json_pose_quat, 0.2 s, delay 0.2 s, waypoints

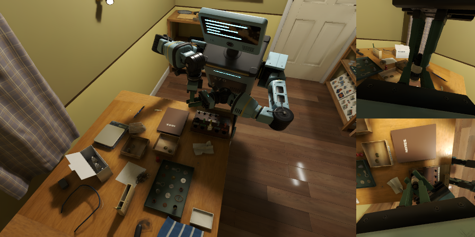R 514 -88 226, 0 0 -100, -96 -29 0, 16. L 524 -98 193, 72 -69 0, -69 -72 -2, 22. Base. Camera 1201 191 843, -61 -32 -72, -46 89 0
{"right": {"position": [0.514, -0.088, 0.226], "rotation": [0.001, 0.804, -0.595, 0.002], "gripper": 0.016}, "left": {"position": [0.524, -0.098, 0.193], "rotation": [0.258, 0.653, -0.269, 0.659], "gripper": 0.022}, "base": [0.000, 0.000, 0.000]}

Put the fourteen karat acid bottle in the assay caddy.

{"right": {"position": [0.515, -0.088, 0.227], "rotation": [0.001, 0.805, -0.593, 0.002], "gripper": 0.000}, "left": {"position": [0.525, -0.098, 0.193], "rotation": [0.259, 0.653, -0.269, 0.659], "gripper": 0.040}}
